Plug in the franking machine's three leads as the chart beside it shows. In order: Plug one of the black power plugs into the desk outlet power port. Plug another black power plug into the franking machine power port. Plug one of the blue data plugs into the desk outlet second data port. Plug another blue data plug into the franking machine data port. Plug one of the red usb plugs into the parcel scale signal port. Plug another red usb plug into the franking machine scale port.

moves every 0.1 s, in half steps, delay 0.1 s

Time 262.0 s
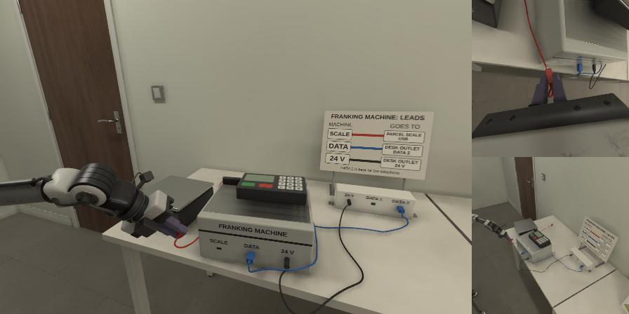C517 R468589369559572537578438495011e346548332

R556496471494496424500e498642389
R554496477495498425500e511620399
R550496478496502428500e518588420
R542498482496504433500
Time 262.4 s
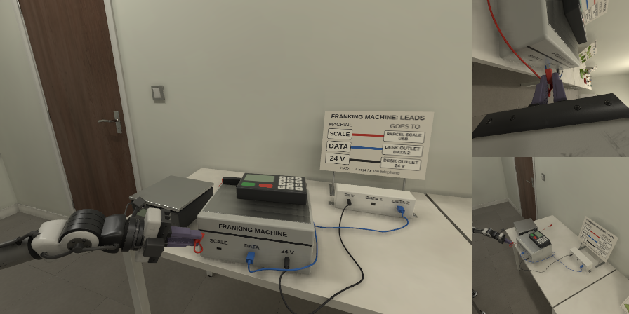C517 R480589363587532536535406500011e345577311

R533500488498506445500
R521504493500504464500
R510504497500502480500
hold
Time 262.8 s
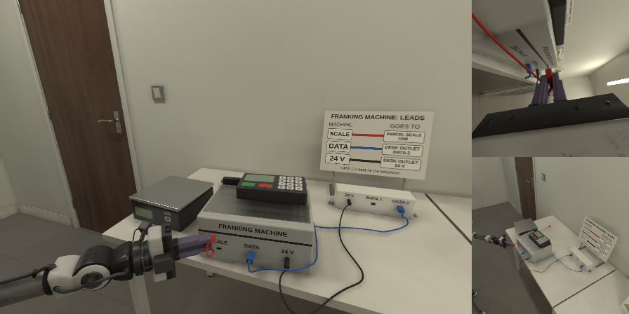C517 R486590361594502534502400500011e348585305

R501500498
hold
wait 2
R502506501
R503516502
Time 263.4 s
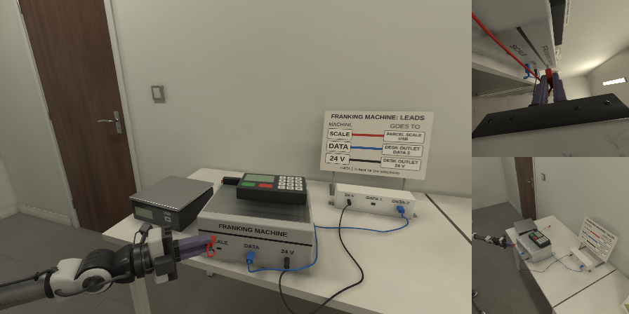C517 R486590361594500533500400500011e348585305

R502530504
R502542504
R502552507
R505556507
